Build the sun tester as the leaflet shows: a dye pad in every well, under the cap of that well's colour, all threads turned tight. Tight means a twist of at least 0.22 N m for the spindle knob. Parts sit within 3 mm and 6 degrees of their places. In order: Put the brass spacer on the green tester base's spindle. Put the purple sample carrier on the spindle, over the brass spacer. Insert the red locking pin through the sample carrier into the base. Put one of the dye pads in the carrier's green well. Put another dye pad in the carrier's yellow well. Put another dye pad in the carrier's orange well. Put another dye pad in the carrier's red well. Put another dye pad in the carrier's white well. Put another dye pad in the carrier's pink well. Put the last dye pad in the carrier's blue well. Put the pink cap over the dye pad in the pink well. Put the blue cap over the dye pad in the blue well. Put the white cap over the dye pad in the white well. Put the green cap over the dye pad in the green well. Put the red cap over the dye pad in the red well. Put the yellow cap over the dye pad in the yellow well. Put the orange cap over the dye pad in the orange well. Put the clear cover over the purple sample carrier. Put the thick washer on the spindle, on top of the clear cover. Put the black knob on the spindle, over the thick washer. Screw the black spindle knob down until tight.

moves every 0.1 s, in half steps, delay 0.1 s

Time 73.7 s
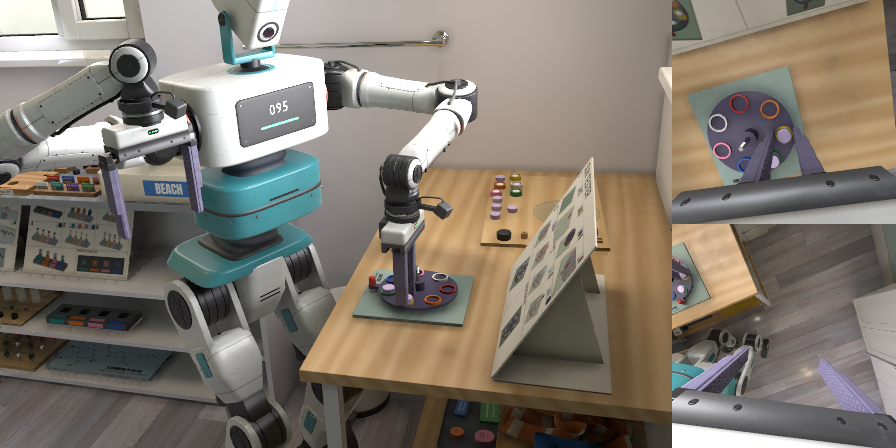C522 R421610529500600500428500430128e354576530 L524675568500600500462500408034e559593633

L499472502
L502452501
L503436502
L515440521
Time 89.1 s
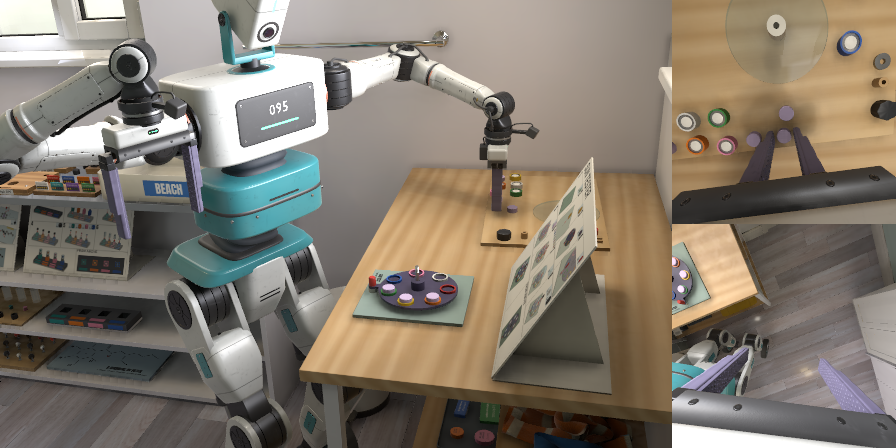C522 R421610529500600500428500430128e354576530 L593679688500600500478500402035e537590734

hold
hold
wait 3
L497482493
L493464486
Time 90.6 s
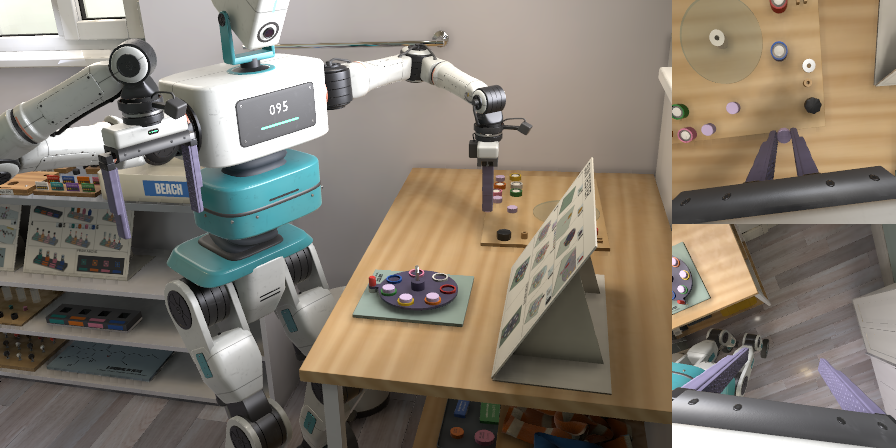C522 R421610529500600500428500430128e354576530 L581668659500600501478501402025e547590726

L459500402
L460500403
L460500403e548492419
Re500500500 L459500402e542490413
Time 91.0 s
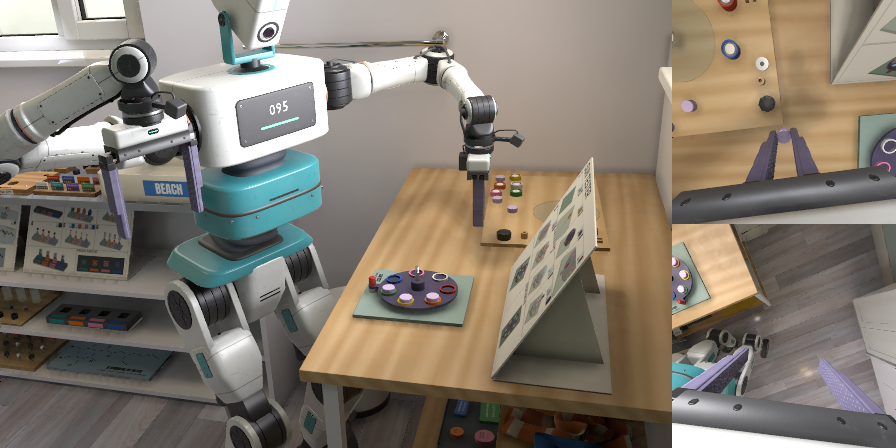C522 R421610529500600500428500430128e354576530 L571668638500600501478501402025e559589710

L459500402e536494407
L460500403e530500405
L460498403e522496403
L459500405
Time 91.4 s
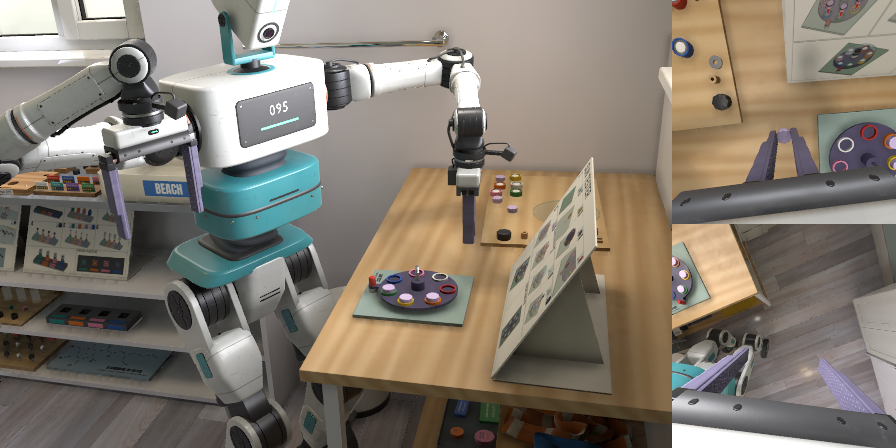C522 R421610529500600500428500430128e354576530 L562668616500600501478501402025e567588689

L460502403
L460502403
L462504408
L467506419
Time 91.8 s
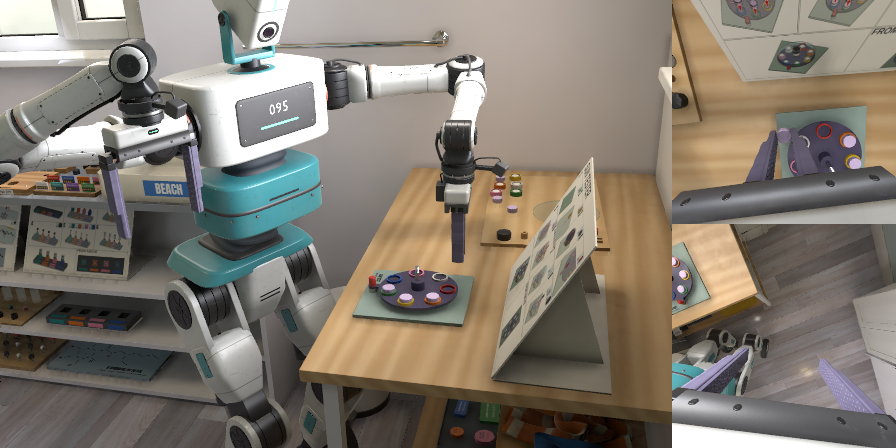C522 R421610529500600500428500430128e354576530 L552668592500600501478501402025e569588661

L473508435
L479510451
L488512471
L496510488
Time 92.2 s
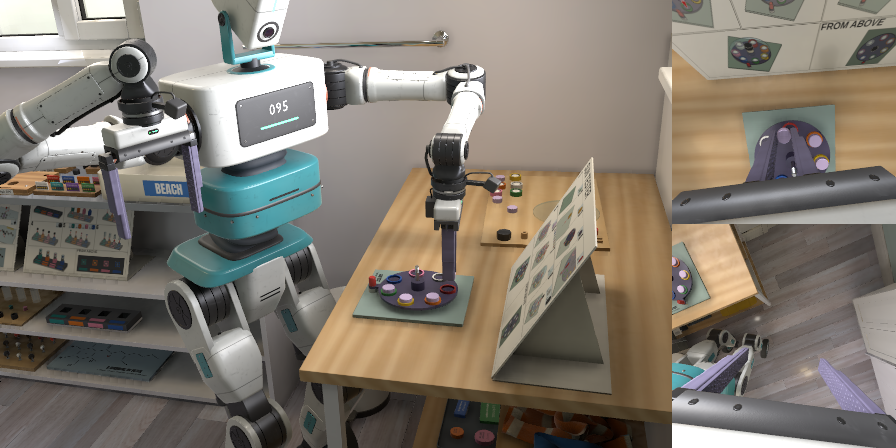C522 R421610529500600500428500430128e354576530 L547670579500600501478501402025e566590650

L499506497
hold
hold
hold
hold
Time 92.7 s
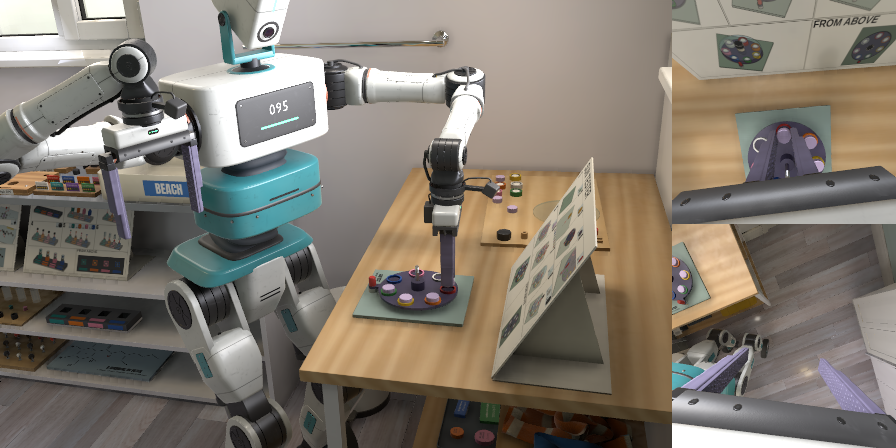C522 R421610529500600500428500430128e354576530 L546671578500600500478500402025e566590649

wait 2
L500504500
L500508500
L498510499
L498508499
L500508500
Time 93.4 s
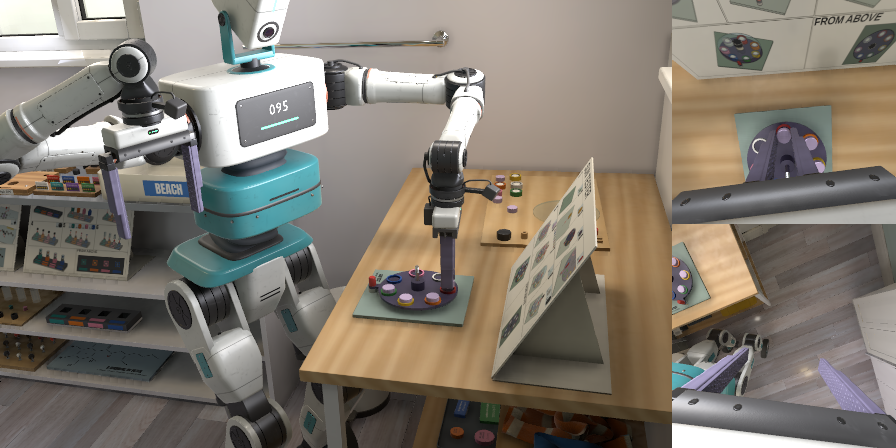C522 R421610529500600500428500430128e354576530 L546673577500600500478500402025e566591649

L502508501
L502508501
L501506498
Le499494497
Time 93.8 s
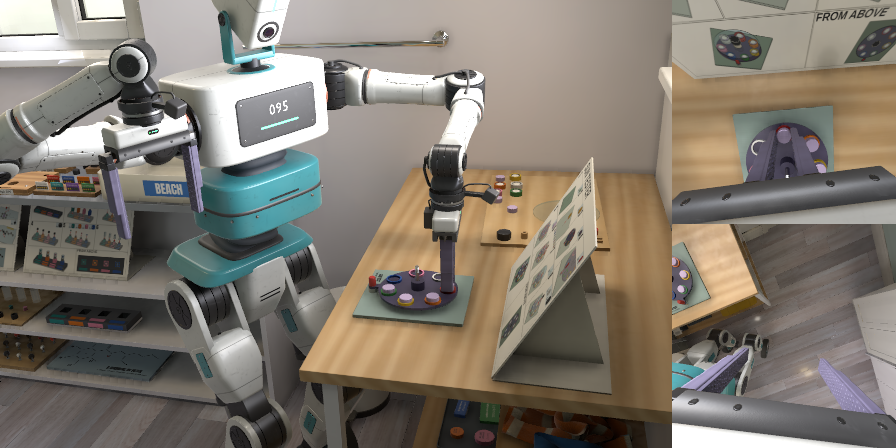C522 R421610529500600500428500430128e354576530 L546675578500600500478500402025e566592648

L500500500
hold
hold
L500500500500500500510
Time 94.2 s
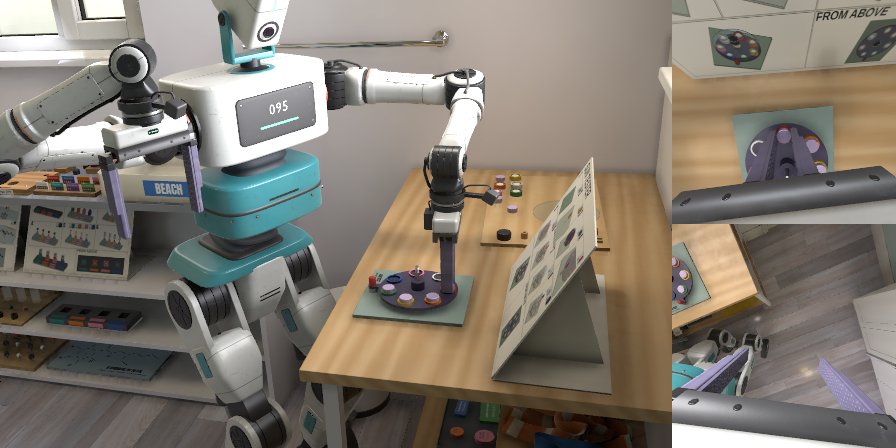C522 R421610529500600500428500430128e354576530 L546675577500600500478500402025e566591648

hold
hold
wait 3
L500498500
L501482503
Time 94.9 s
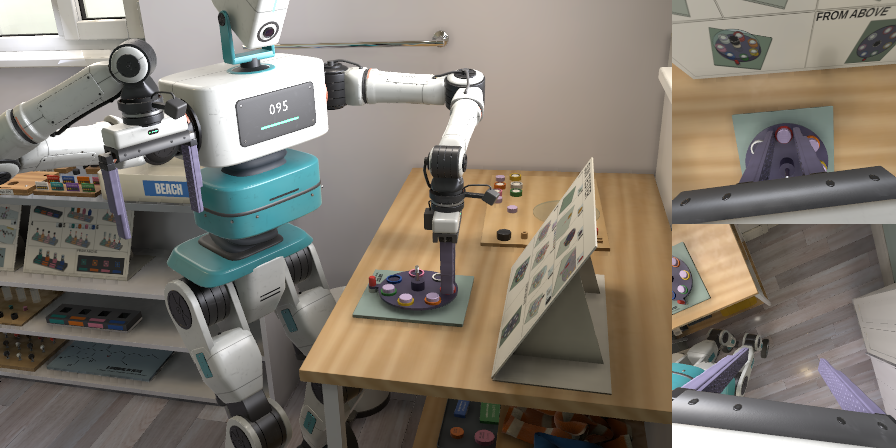C522 R421610529500600500428500430128e354576530 L546675577500600500478500402035e566591648

L503466509
L517470532500498500500
L533480559500496500500
L542488579500496500500
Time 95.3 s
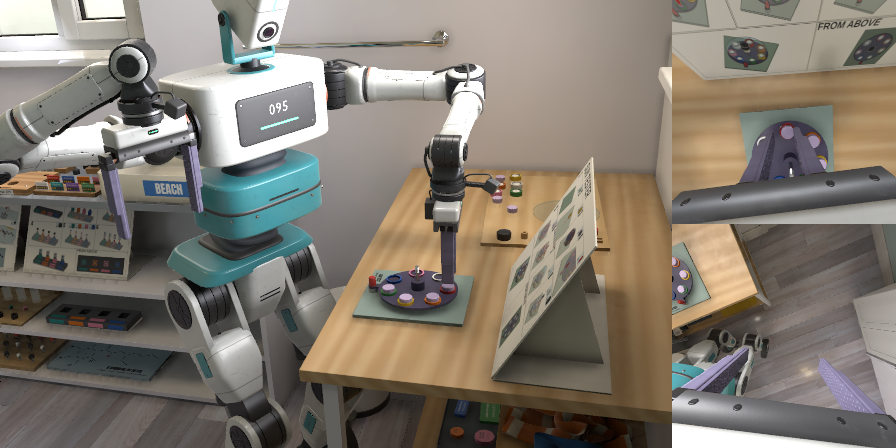C522 R421610529500600500428500430128e354576530 L549669583500600500479500402035e568588657

L545494589502496501500
L547498593502496501500
L549500594502496501500
L549500594502496501500
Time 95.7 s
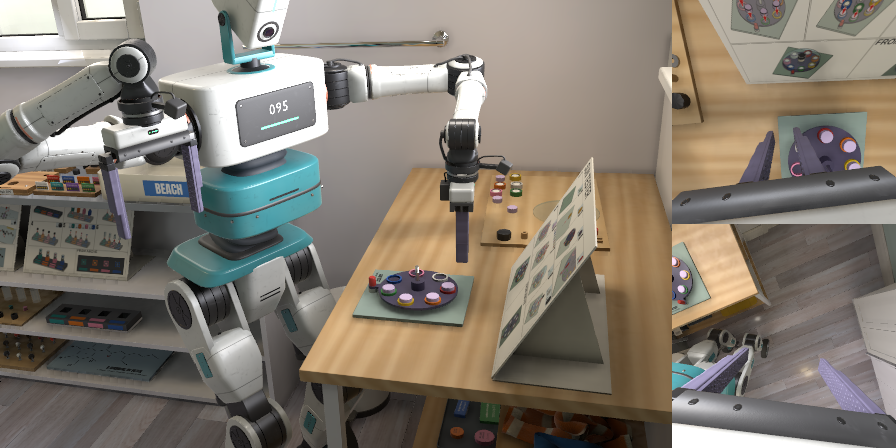C522 R421610529500600500428500430128e354576530 L559668602500600500482500402035e569588679

L549500594501496498500
L549500594501496498500
L547500593502494501500
L547500593
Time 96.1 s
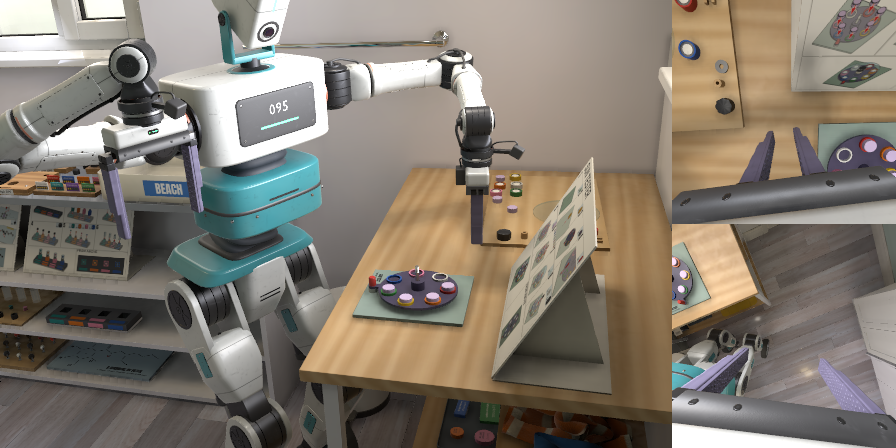C522 R421610529500600500428500430128e354577530 L569668621500600499485499401035e566588695

L549500594503496499500
L550500592501494498500
L548500591
L547502593502496501500
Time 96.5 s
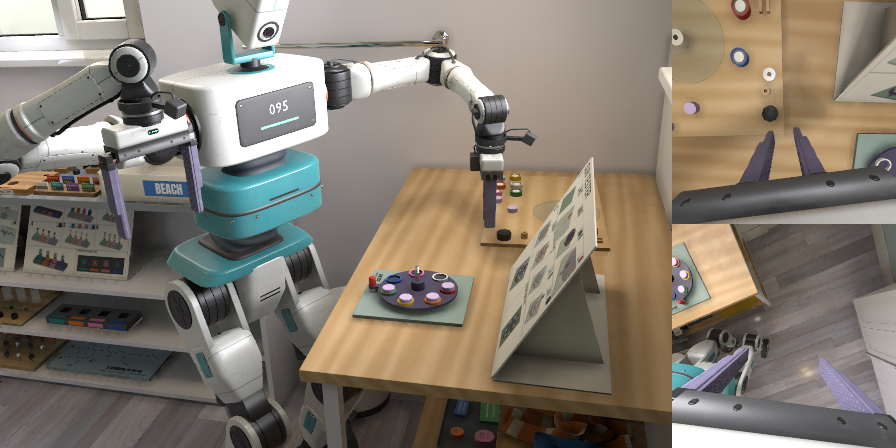C522 R421610529500600500428500430128e354576530 L580668641500600500489500401035e557589713

L549502594502494501500
L550500592
L548500591501496498500
L545502586501496498500e473504528
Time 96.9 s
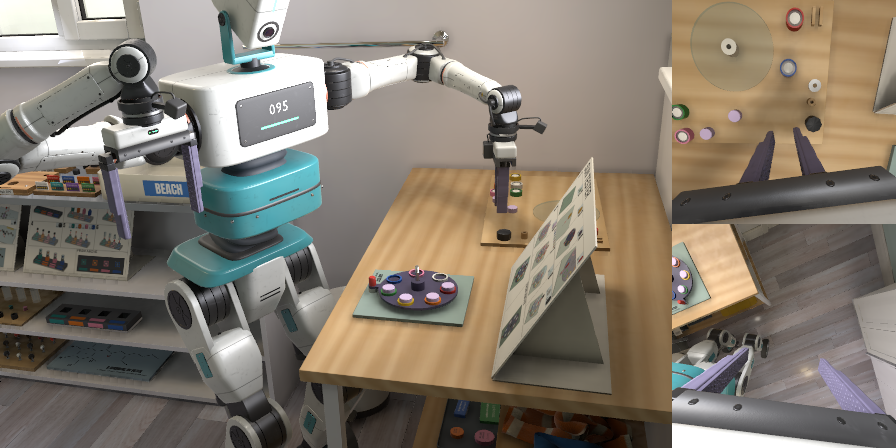C522 R421610529500600500428500430128e354576530 L591668662499600500492499400035e549589724

L540504578501496498500e479508522
Re501500498 L534506562501496498500e486506515
L526506548
L517506530
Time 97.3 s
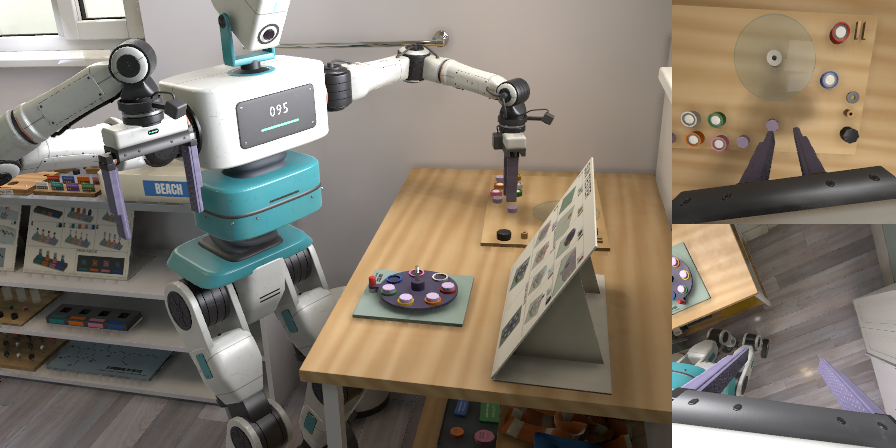C522 R421610529500600500428500430128e354577530 L599669679499600500495500400035e544590729

L506508516502498501500
hold
hold
L500500500
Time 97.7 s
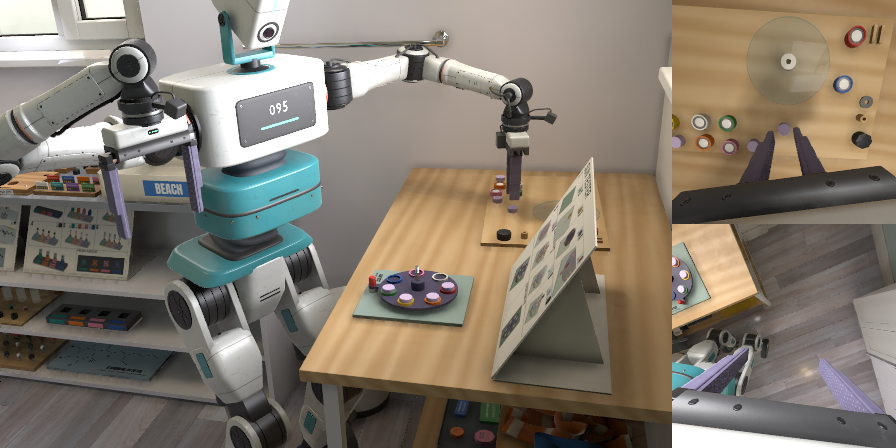C522 R421610529500600500428500430128e354577530 L602670684499600500496500400035e544590729

hold
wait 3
L500514500
L500526500
L500530500
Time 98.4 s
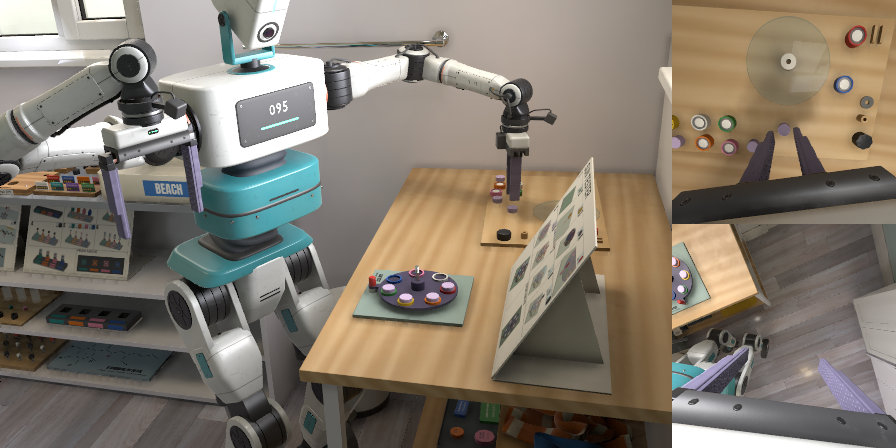C522 R421610529500600500428500430128e354577530 L602671684499600500496500400035e544590729

L500528500
L500522500
L500516500
L500510500
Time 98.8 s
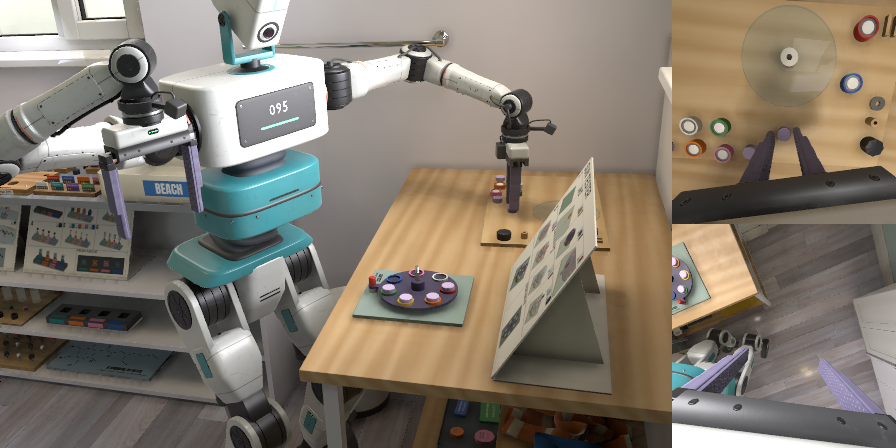C522 R421610529500600500428500430128e354577530 L602677684499600500496500400035e545590728

L500506500
hold
hold
L500500500500500500481
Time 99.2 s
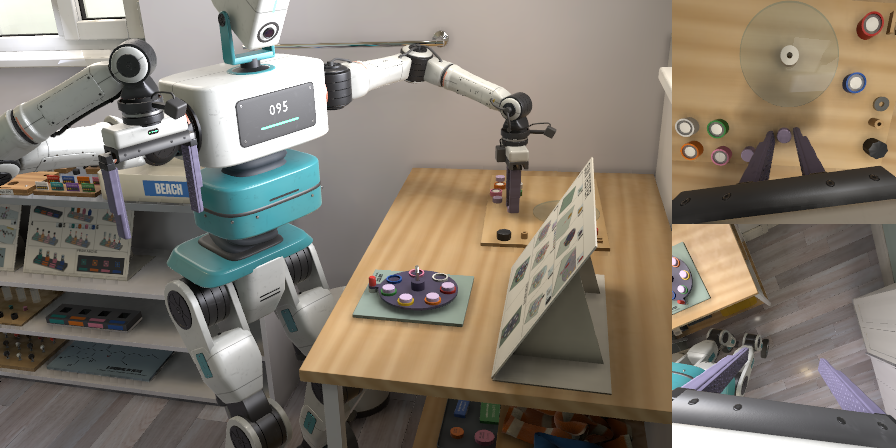C522 R421610529500600500428500430128e354577530 L602679684499600500496500400035e545590728

hold
hold
hold
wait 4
L497482493
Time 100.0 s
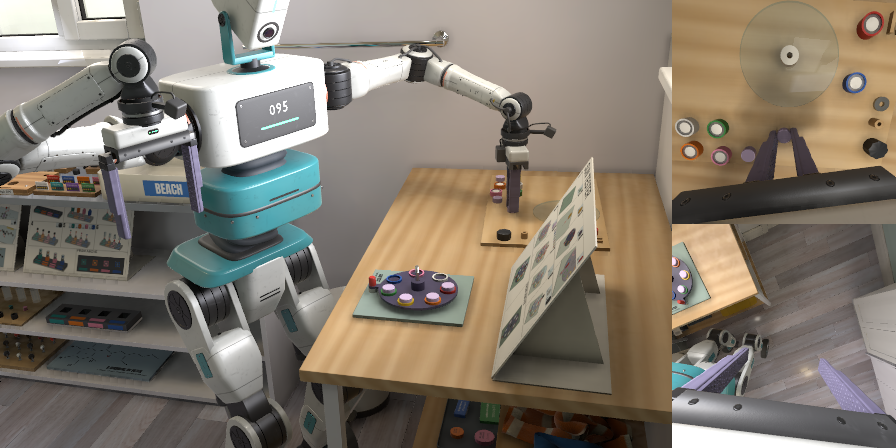C522 R421610529500600500428500430128e354577530 L602679684499600500496500400024e545590728

L491464485
L478458467
L467462448
L456472429
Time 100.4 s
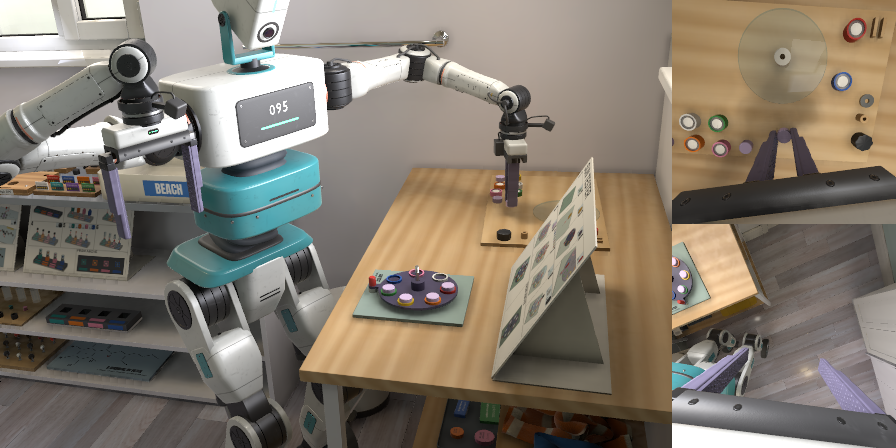C522 R421610529500600500428500430128e354577530 L599672680500600500496500400024e544590728

L447482416
L443490411
L443496408
L443500408
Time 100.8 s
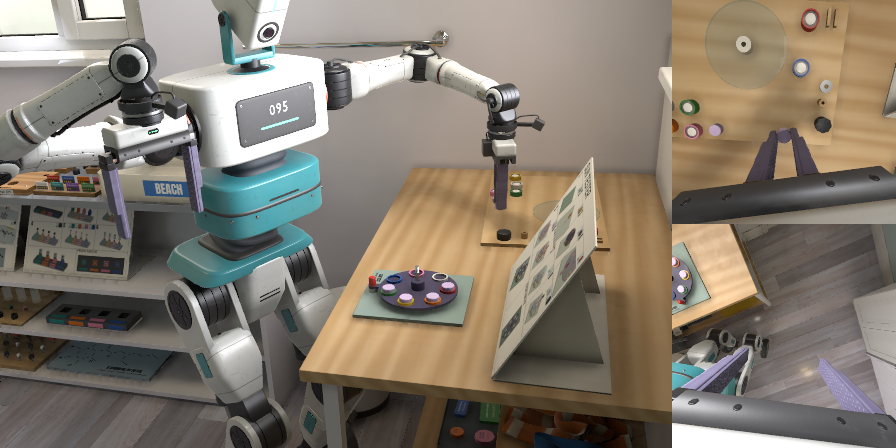C522 R421610529500600500428500430128e354577530 L588668662500600501496501400024e548589724

L444500409
Re500502500 L444500409e540492442
L442500410
L444498409
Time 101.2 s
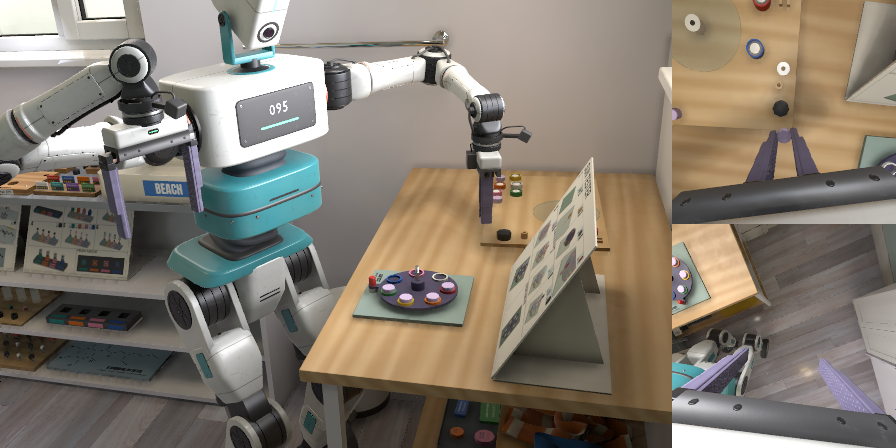C522 R421610529500600500428500430128e354577530 L576668642500600501496501400024e557589713

L442502410
L444500409
L444500409
L444500409
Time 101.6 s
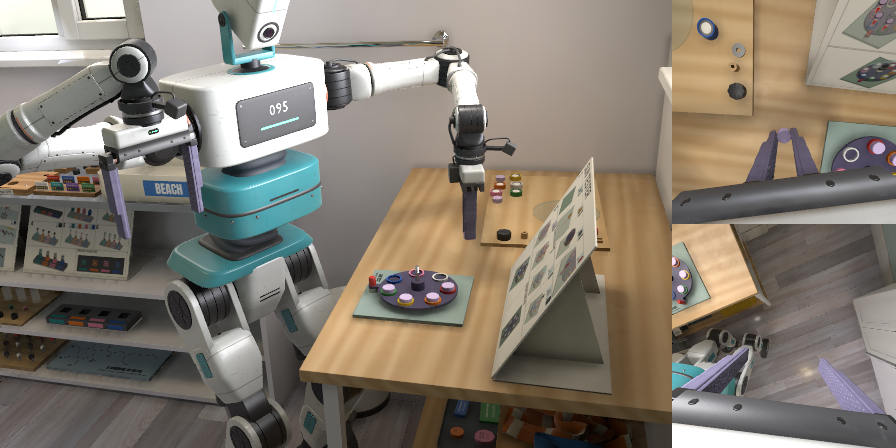C522 R421610529500600500428500430128e354577530 L561668619500600501496501400024e567588690

L443502411e515494403
L447504416
L455506423
L461510439
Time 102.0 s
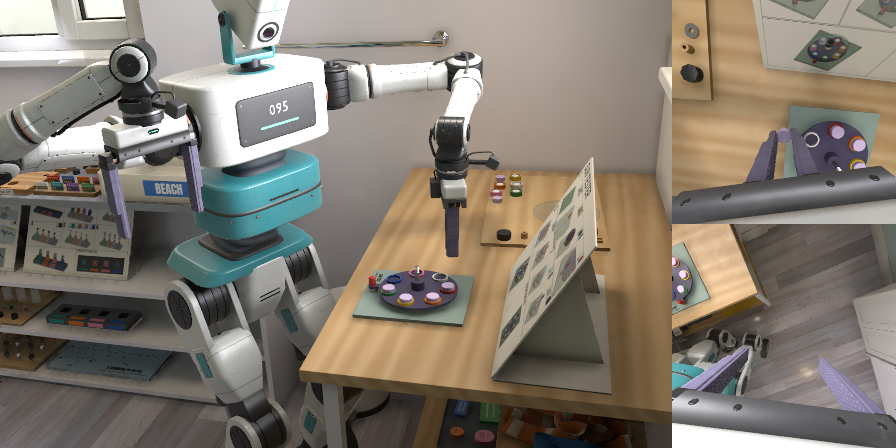C522 R421610529500600500428500430128e354577530 L549668600500600501496501400024e569588668

L472510455
L484510473
L494510487
L498506496
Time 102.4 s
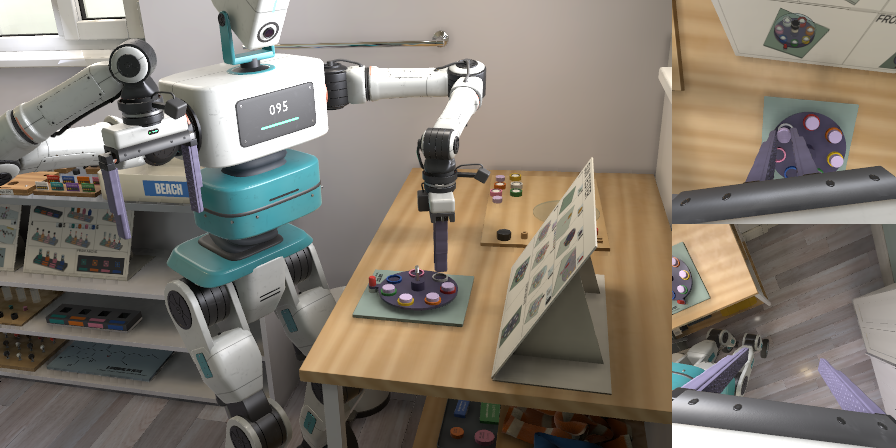C522 R421610529500600500428500430128e354577530 L544671591500600500496500400024e569589660

hold
hold
hold
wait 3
L500504500
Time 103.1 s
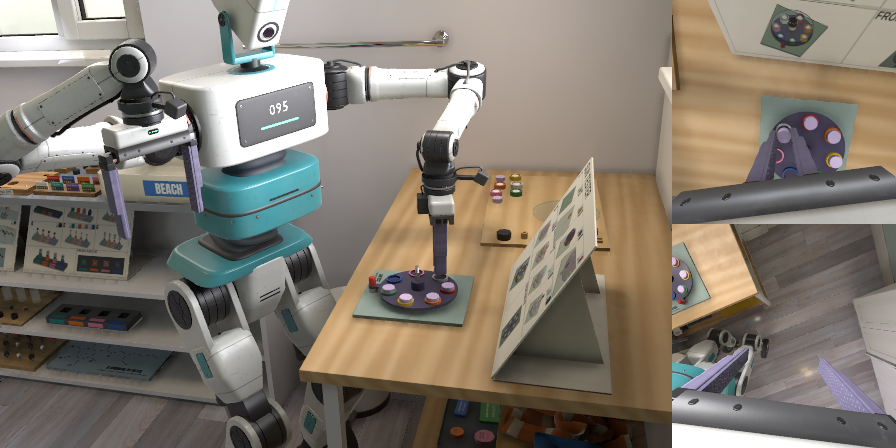C522 R421610529500600500428500430128e354577530 L544671591499600500496500400024e569589660

L500510500
L500512500
L500510500
L500508500
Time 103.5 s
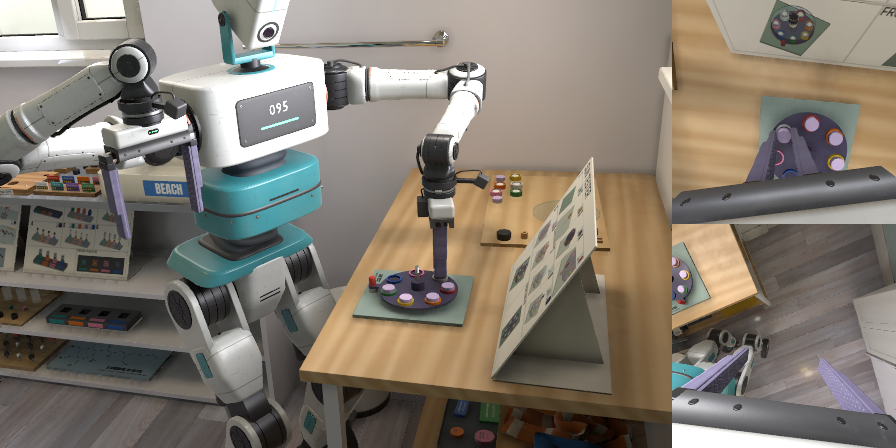C522 R421610529500600500428500430128e354577530 L544673591499600500496500400024e569590660

L500508500
L500506500
L500506500
hold
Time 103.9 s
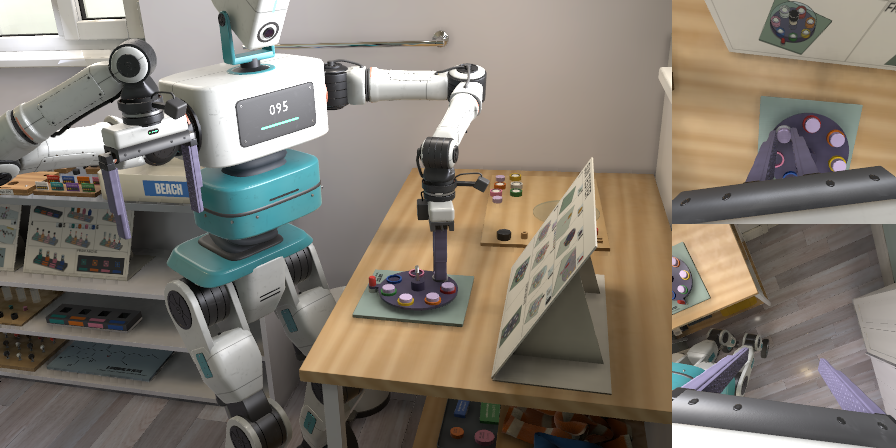C522 R421610529500600500428500430128e354577530 L544675591499600500496500400024e568591660

hold
hold
L500500500500500500510
hold
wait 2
